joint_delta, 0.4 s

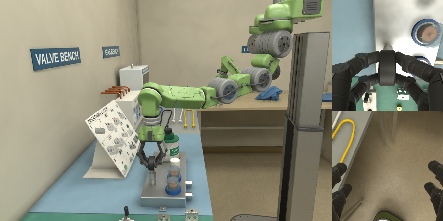R joints 61 -25 76 67 35 -108 124, 326 -621 1055, 24 -41 -88, -86 -50 0, 119, tips 19 -68 146, 18 67 147, -18 67 147, -18 -67 146. L joints 38 33 35 31 42 -120 12, 540 548 985, 3 1 -100, -99 -14 -3, 14, tips 19 14 144, 18 -16 145, -18 -16 145, -18 15 145. Torso joints 809. Base. Camera 286 1389 1407, 22 -94 -25, -98 -22 -3

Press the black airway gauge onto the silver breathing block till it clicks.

R497500500500498500502500t500500500i500500500r500499500 L500513473494485525485486t500461473i500555447m500555447r500448454
